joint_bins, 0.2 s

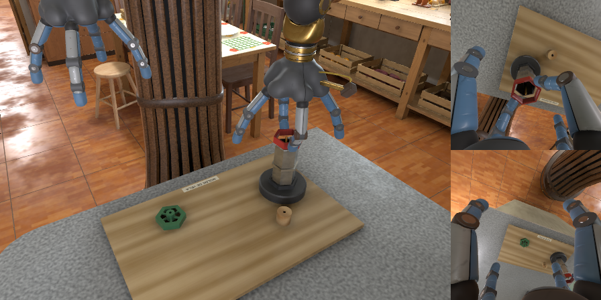R joints 47 99 -77 118 104 -97 -18, 577 -159 1240, 0 0 -100, 0 100 0, 195, tips 0 -110 179, 109 0 179, 0 109 179, -109 0 179. L joints 51 107 -103 109 -78 72 53, 654 252 1105, 0 -1 -100, 100 -2 0, 53, tips 0 36 178, 116 0 177, 0 -37 178, -116 0 177. Torso joints 408. Camera 1278 39 1522, -81 9 -58, 11 99 0

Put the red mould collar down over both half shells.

128 128 128 128 128 128 128 255 128 128 128 128 128 128 128 128 128 128 128 128 127 126 125 129 125 126 130 50 128 128 128 128 128 128 128 128 128 128 128 128 128
